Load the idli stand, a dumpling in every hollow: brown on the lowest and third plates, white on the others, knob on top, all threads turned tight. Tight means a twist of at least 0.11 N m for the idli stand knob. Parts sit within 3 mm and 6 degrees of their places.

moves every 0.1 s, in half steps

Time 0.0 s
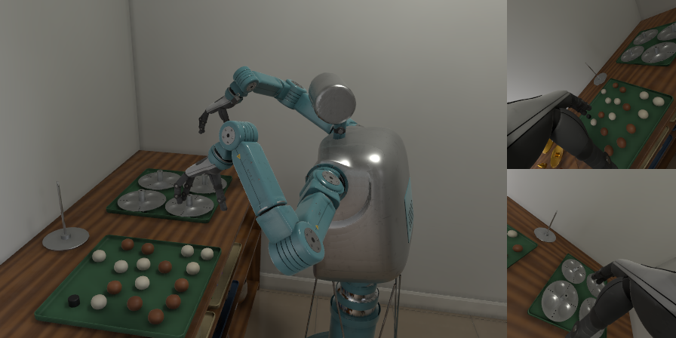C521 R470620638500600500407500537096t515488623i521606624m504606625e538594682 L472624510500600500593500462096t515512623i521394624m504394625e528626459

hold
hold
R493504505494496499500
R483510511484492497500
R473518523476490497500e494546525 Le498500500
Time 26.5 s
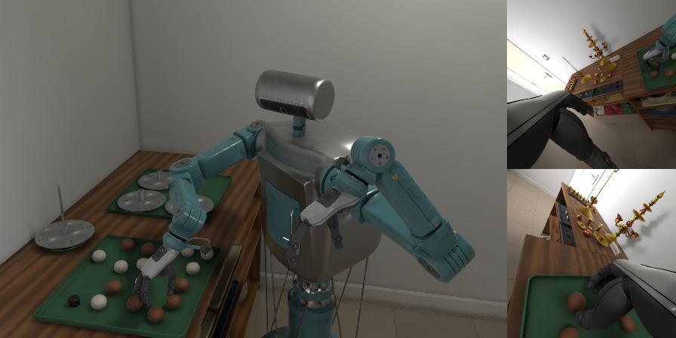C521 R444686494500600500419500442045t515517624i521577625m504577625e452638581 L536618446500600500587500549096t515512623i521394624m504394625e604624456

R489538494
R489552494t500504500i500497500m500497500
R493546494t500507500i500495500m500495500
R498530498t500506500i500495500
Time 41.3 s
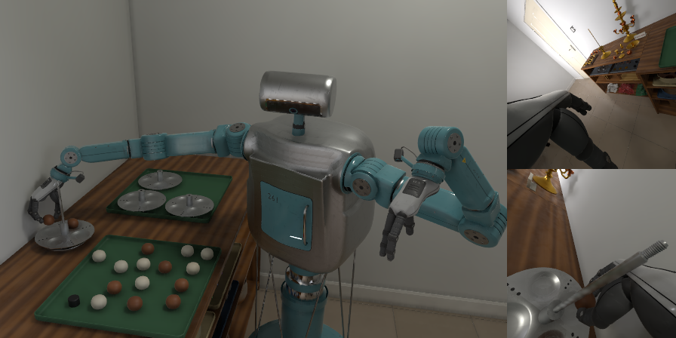C521 R331684591500600500418500442032t515523624i521570625m504569625e418631627 L580618458500600500564500577096t515512623i521394624m504394625e641624491

hold
Re503516495
R500498500
Re504516493
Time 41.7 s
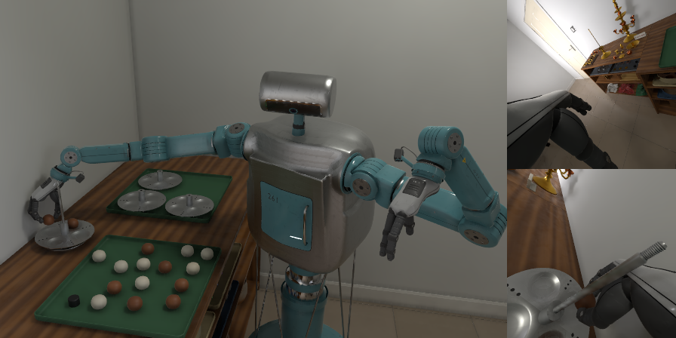C521 R331683591500600500418500442032t515523624i521569625m504569625e418633626 L580618458500600500564500577096t515512623i521394624m504394625e641624491

hold
Re504516491
hold
hold
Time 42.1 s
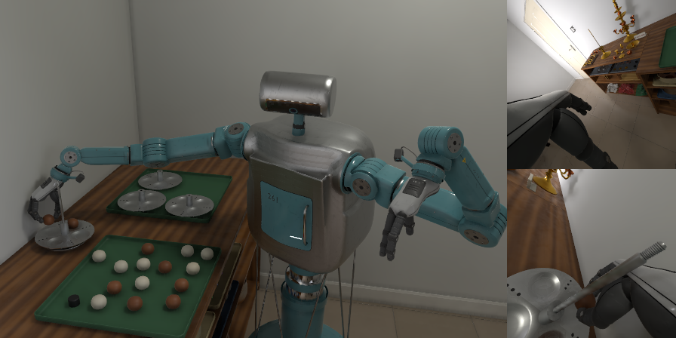C521 R331683591500600500418500442032t515523624i521569625m504569625e419636625 L580618458500600500564500577096t515512623i521394624m504394625e641624491

hold
R500508500
R500518502
R502534502
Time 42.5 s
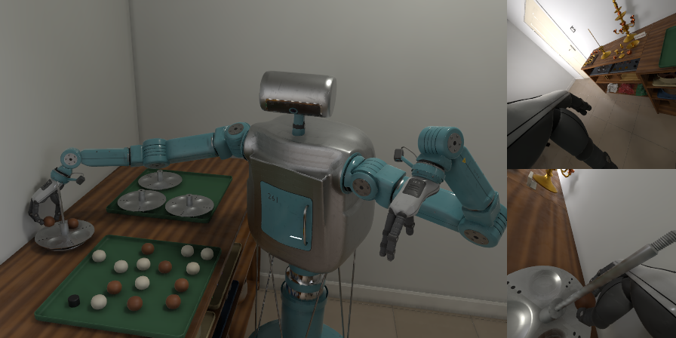C521 R331686591500600500418500442031t515523624i521569625m504569625e419636624 L580618458500600500564500577096t515512623i521394624m504394625e641624491

R502542500
R500538500
R500526500t501503500i500498500
R500514500t500501500i500499500
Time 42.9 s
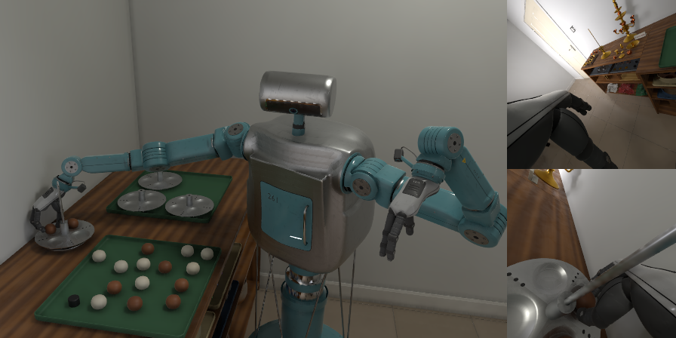C521 R332693591500600500418500442032t515523624i521570625m504569625e419639622 L580618458500600500564500577096t515512623i521394624m504394625e641624491

Rt500499500i500501500m500501500
Rt500499500i500501500m500502500
R500498500t500498500i500502500m500503500
R500484500t500497500i500503500m500503500
